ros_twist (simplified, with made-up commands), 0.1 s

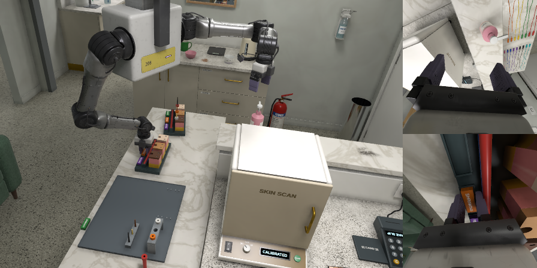R -34 6 42, 0 0 -100, 87 49 0, 25. L 485 209 560, 0 0 -100, 0 100 0, 94. Base. Camera 1034 -961 1134, -48 68 -56, 78 62 7

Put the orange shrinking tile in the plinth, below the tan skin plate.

right_twist: {linear: {x: 0.000, y: -0.001, z: 0.091}, angular: {x: -0.01, y: 0.00, z: 0.13}}
right_gripper: {position: 0.025}
left_twist: {linear: {x: 0.000, y: 0.000, z: 0.000}, angular: {x: 0.00, y: 0.00, z: 0.00}}
left_gripper: {position: 0.094}
cmd_vel: {linear: {x: 0.000, y: 0.000}, angular: {z: 0.00}}
